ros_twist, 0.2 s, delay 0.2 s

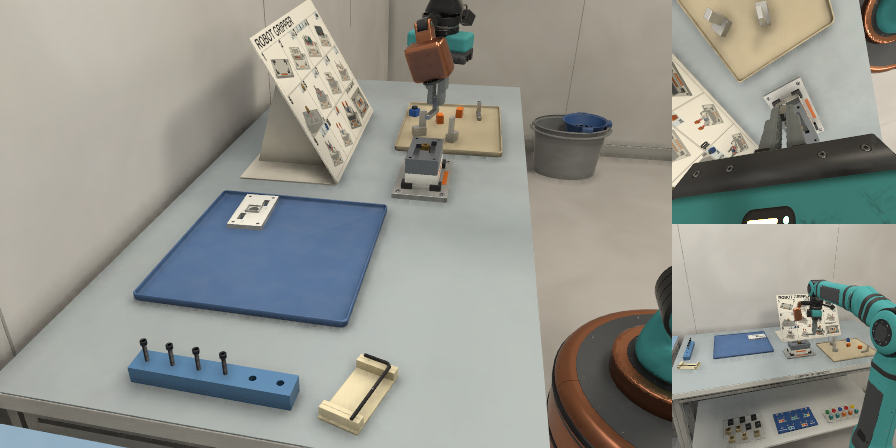R 590 95 138, 1 -1 -100, -100 4 -1, 8. Camera 254 1189 495, 39 -78 -48, -90 -44 -2

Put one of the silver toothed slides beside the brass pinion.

twist: {linear: {x: -0.013, y: 0.035, z: -0.051}, angular: {x: -0.01, y: 0.01, z: 0.16}}
gripper: {position: 0.000}
